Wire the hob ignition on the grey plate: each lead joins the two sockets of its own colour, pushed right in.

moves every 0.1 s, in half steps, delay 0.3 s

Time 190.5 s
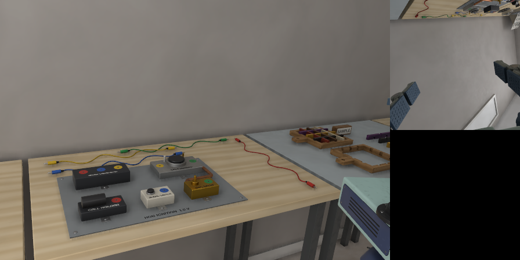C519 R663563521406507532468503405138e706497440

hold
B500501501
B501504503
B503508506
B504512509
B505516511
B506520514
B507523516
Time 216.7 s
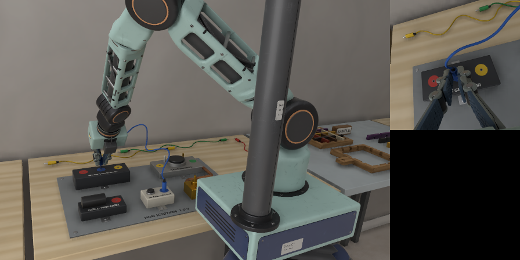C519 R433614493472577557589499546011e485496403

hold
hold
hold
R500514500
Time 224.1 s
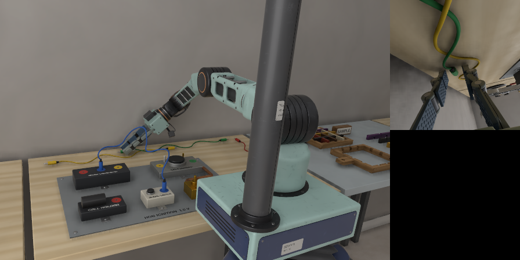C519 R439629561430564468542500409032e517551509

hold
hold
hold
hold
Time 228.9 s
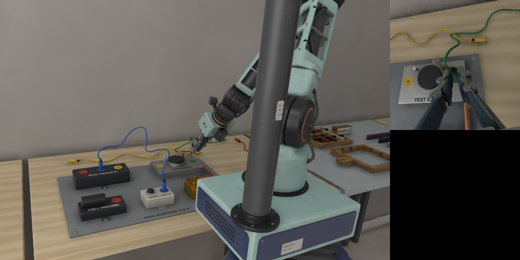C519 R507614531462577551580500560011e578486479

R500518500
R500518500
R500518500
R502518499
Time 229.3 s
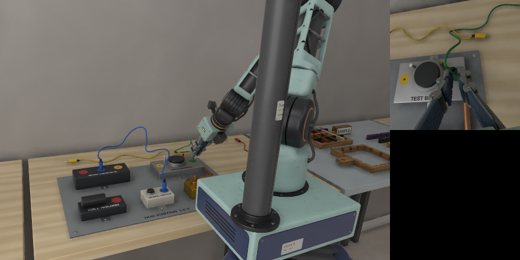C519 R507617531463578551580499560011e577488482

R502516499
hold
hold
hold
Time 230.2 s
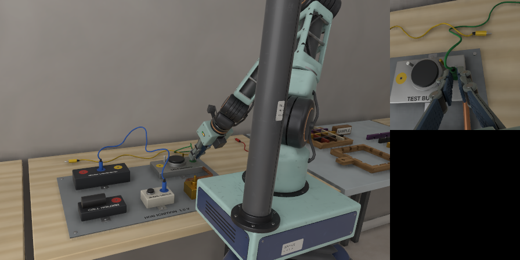C519 R506620531462577552579498561011e578492486

R503528497492502496500
R503530497
R503532497
R505534496
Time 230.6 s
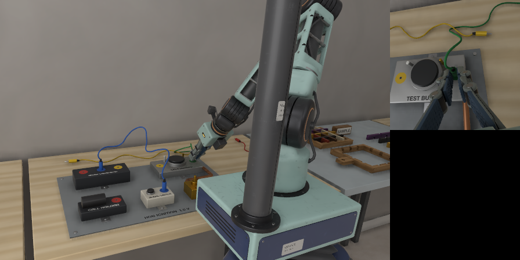C519 R506621531462576553579498561011e579494487

R505534496491500495500
R505534496
R505534496491502495500
hold
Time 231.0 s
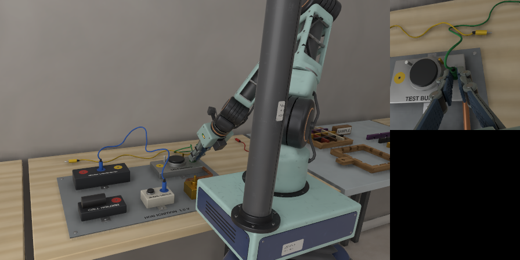C519 R506622531462576552579498561011e579494487

hold
R505524496
R503514497492502496500
R502508499
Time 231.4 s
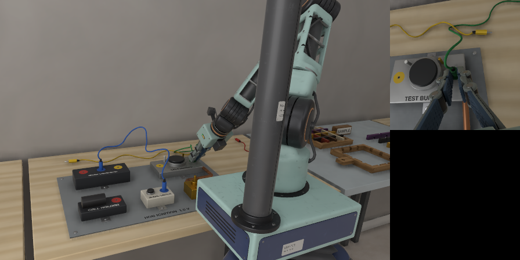C519 R506622531462576552579498561011e579495488

R502500499496500498500
hold
hold
R502500499500500500520
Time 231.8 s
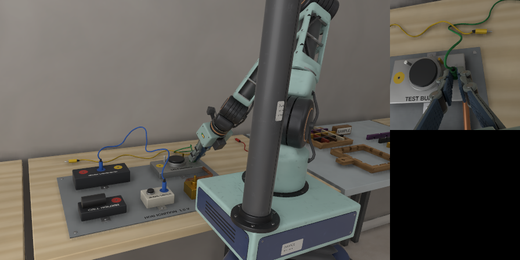C519 R506622531463578551580498560011e578493487

hold
hold
hold
R500500500
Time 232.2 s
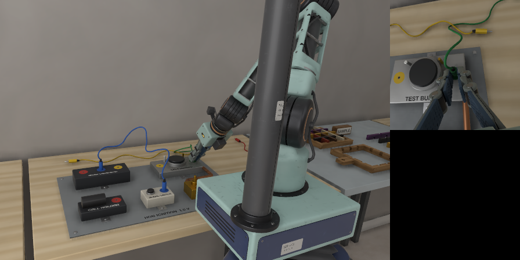C519 R507622531463578551579499561014e578493487

hold
hold
R502494499497500500500
R503482495496500498500e497478477
R510456490490496498500e485444443
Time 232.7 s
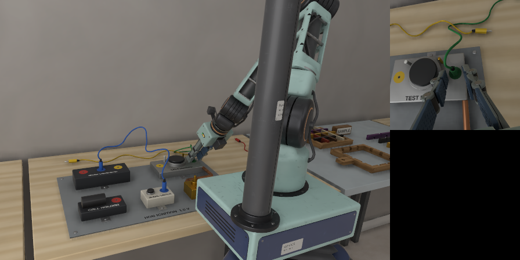C519 R507622531463578551579499561032e578493486

R514436486485494494500e461416410
R510442490488492489500e441424414
R503458495495488484500e426444431
R500464497498486481500e416454437
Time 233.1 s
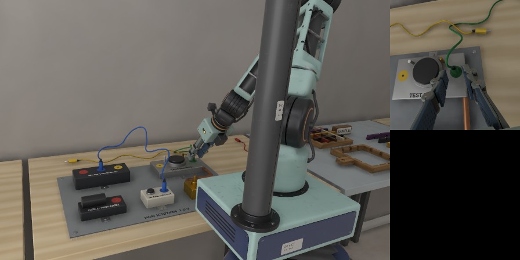C519 R508617530463580547579500562032e576486480

R500462500498486481500
R502462499498488481500
R498462501498488481500
R495466507497486480500
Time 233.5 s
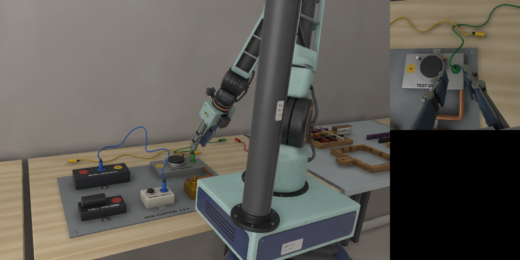C519 R509606528469586540573495568032e561472463

R494470512497486480500
R494472515497486477500
R494472512497486477500
R489474519496482473500
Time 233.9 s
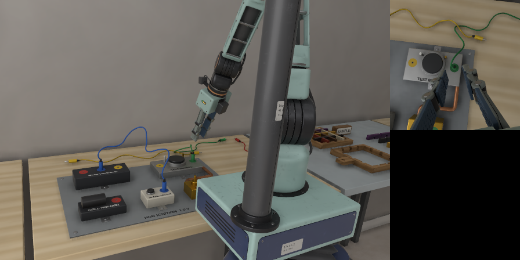C519 R509598528477591535565487575032e546467452

R482478538493474459500
R473486555490468449500
R466496563488464443500e426546577
R468504562486464444500
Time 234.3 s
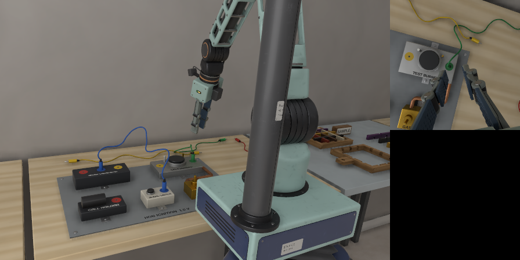C519 R507592531490595530552479583032e540468450

R469514558487466446500
R471522557486464444500
R475534556486464444500
R484550554487464446500
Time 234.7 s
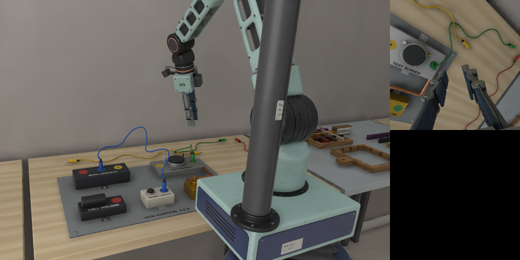C519 R501590544522595523519473594032e525477465

R495568545487464446500
R502578534487466449500
R510580522490474462500
R514568514494482477500
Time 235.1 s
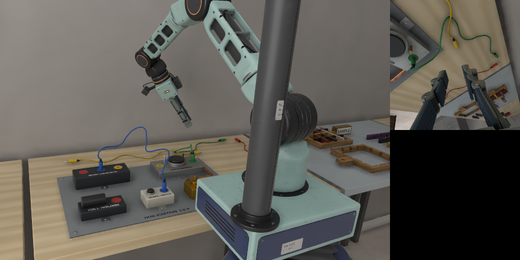C519 R496597557553581523484483597032e505498479

R513544507
R505520503
R503506500500500500500
R501502502500500500500
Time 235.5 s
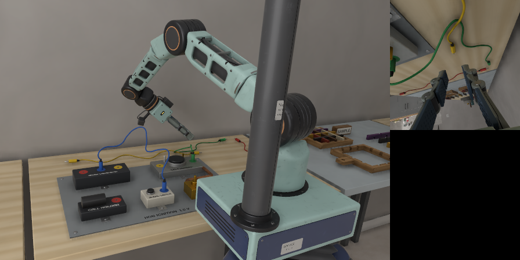C519 R498613562571565529463500593032e494519485

R500500500
hold
R501502502500500500493
R507512505500504500500
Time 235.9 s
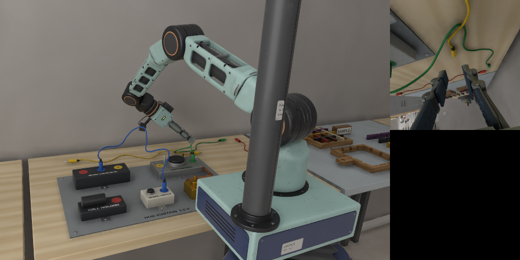C519 R498615563571564529462500592032e493521486

R516526510500510500500
R523542515500516500500
R521550517500518500500
R513548510
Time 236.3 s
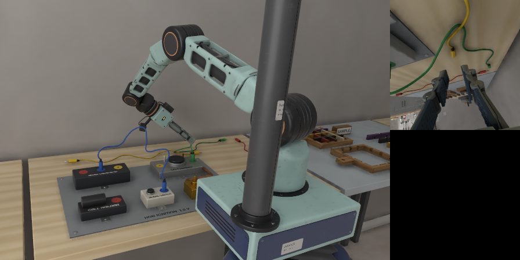C519 R499616563571564529463500593024e493521486

R508540504501504502500
R501526502501500502500
R501516502
hold
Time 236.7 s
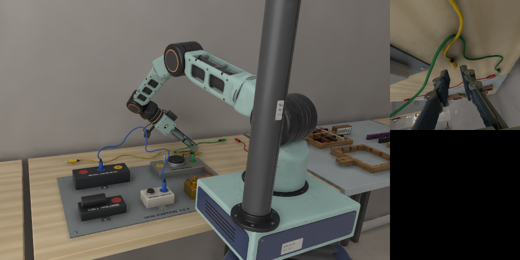C519 R503626566574564520473500596025e494533492

hold
R500506500500500500476
hold
hold
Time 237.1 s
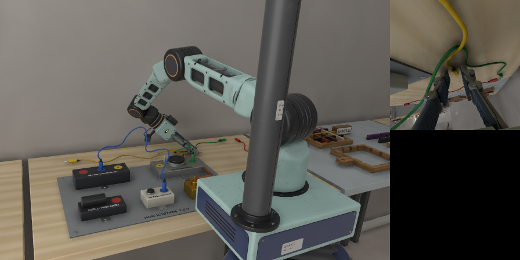C519 R503629566574564521473500596025e494536492

R500504503
hold
hold
R500502503
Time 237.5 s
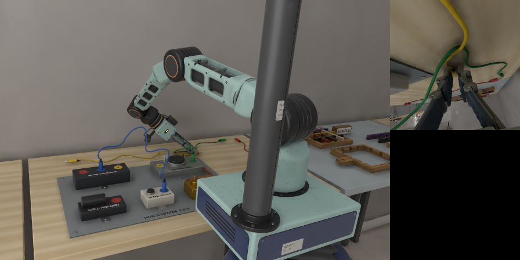C519 R504629566574564520473500596012e494536492

R498496501
R499480498500500503500
R496450495499502511500
R491424492499506521500
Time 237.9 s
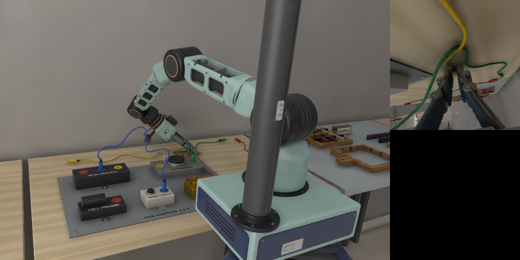C519 R504629566574564521473500596011e494536493

R486406486498510535500
R480402478498512548500
R472408471497514554500
R466422464498514555500
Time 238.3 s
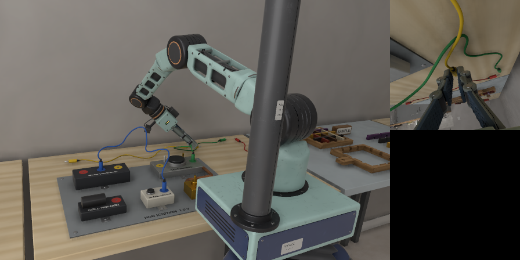C519 R502620566569570520475497597011e497524491

R459442459498514555500
R457456453495514555500
R459470446495514555500
R462480440497514557500
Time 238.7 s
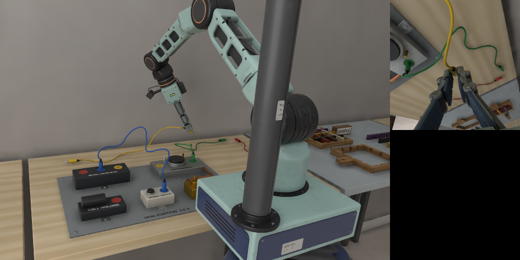C519 R497600559539591514486491599011e514497485

R466490432497514557500
R471498426497514557500
R476508419497514557500
R479520419497512554500
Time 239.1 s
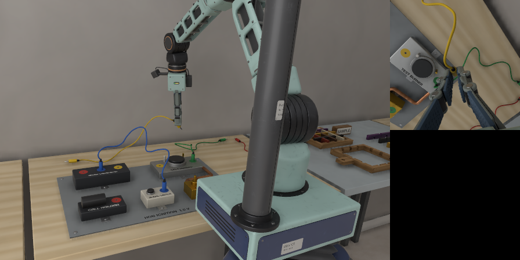C519 R488593547500599511500489599011e530482476

R486538432498510548500e577500507
R491552443497510541500e587524538
R494562454496508534500e616556571
R498566466498506527500e638590592
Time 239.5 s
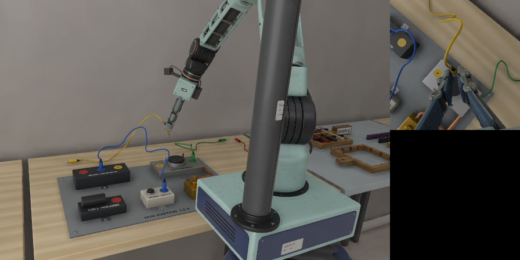C519 R482595530461592512514493599011e547474468

R498554478499504518500
R498532488
R498516494500500503500
hold
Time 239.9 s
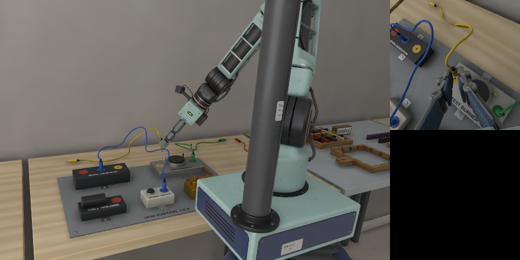C519 R480607520440579514521499598011e570485481

R500502500
hold
hold
R500506500
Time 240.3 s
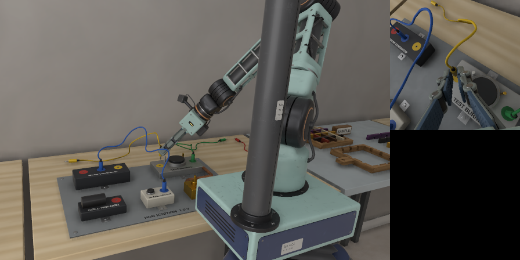C519 R480612519437577514522500598011e579493487

R497510500
R497514500503500500500
R499516498
R500516500
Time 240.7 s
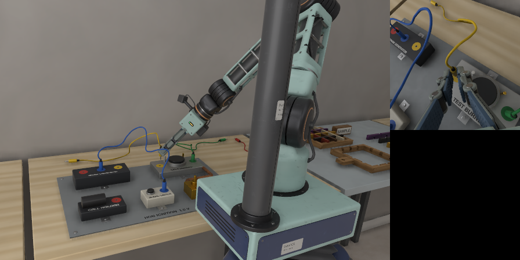C519 R480612519437577514522500598011e579494487

R499516498501500502500
R499518498
R500518500
R500520500
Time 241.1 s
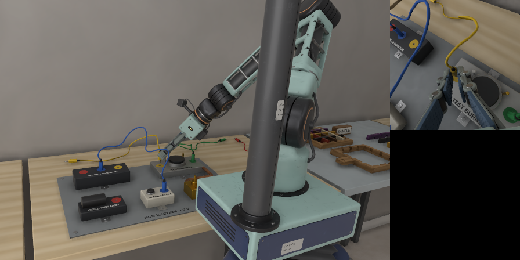C519 R480615519437576515522499598011e582499490

R499518498
R499516498
hold
hold
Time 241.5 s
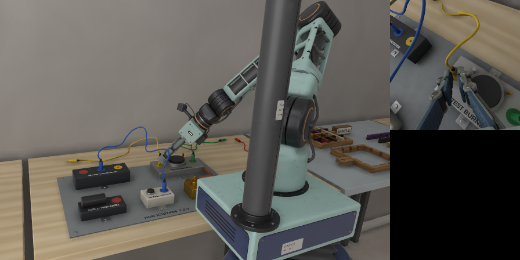C519 R480619519436576516522498598011e584504493

R500514500497500497500
R502518499
R502522499
R502524499
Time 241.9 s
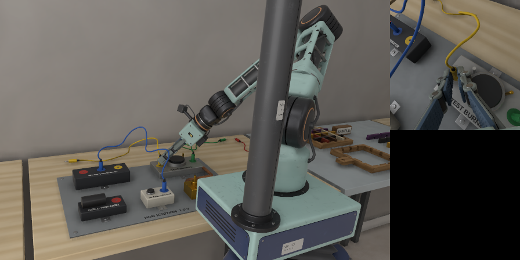C519 R480620518436575516522498598011e586506494

R502526499497502493500
R502528499
R502528499
R503526497
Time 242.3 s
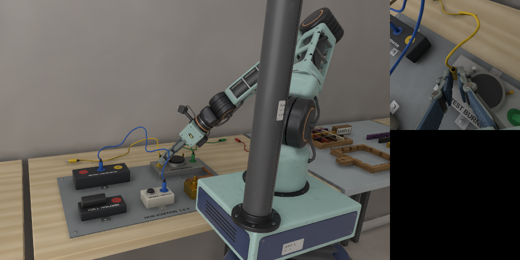C519 R480620518435574516522497598011e587508495

R503528497
R503530497
R503534497
R503536497495500491500
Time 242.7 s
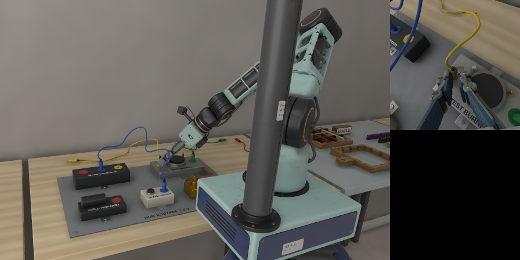C519 R480621518436575517522497597011e586508495

hold
R503530497
R503522497
R502512499496502495500
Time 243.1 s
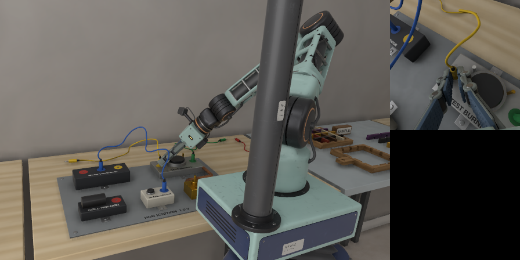C519 R480622518436575517522497597012e587509496

R500504497
R499498498497500497500
R499496498
hold
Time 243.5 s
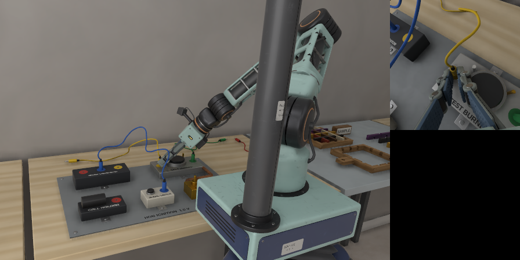C519 R480622519436575517522497597011e586508495

hold
R500496497500500503521
hold
hold
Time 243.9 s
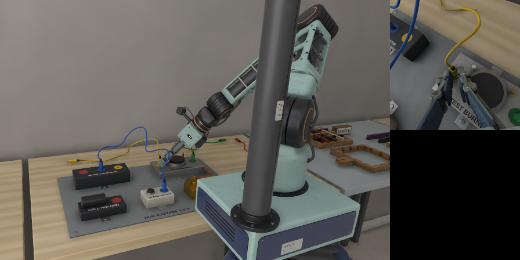C519 R480622519438577516522498597011e583506495

hold
hold
hold
R503500503
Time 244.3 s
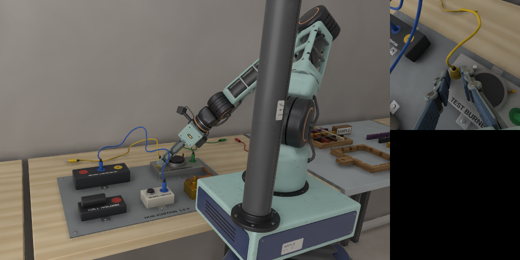C519 R479621518437576516522498597029e584506495

R506494501
R513474500
R522446498
R523426500501498494500
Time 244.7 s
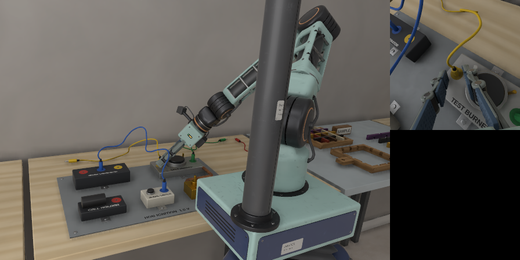C519 R479621518437576516522498597032e585506495

R519422505503494488500
R516422510502494483500e403388398
R522414521502492478500e393404389
R528406534503490472500e390426391
